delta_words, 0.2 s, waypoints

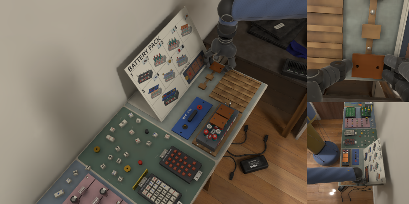R 217 1066 873, -1 100 1, -80 -1 59, 54, tips 0 -21 179, 15 56 178, -15 56 178. Base. Camera 1092, -8 83 55, 100 9 0

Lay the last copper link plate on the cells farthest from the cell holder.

R right 2 up 25 near 4 tipaway 0 close 15t500503499i500495500m500496500 B500500500
